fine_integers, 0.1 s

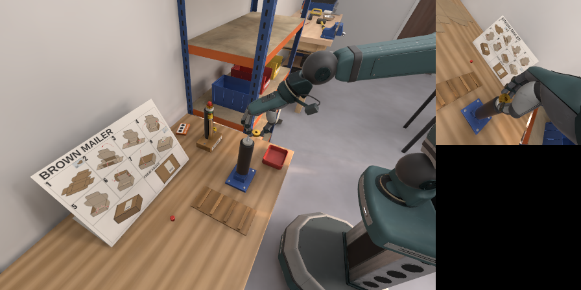R 574 118 1050, 0 1 -100, 98 19 1, 19, tips 16 29 124, 24 62 126, 6 63 125. Base. Camera 526 598 1440, 24 -68 -70, -93 -36 3
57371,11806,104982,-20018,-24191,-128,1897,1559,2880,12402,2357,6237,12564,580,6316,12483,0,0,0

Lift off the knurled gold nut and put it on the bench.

53668,14450,102474,-19422,-24540,-349,404,1808,5119,11615,2137,4896,12079,567,5321,12091,10,0,1
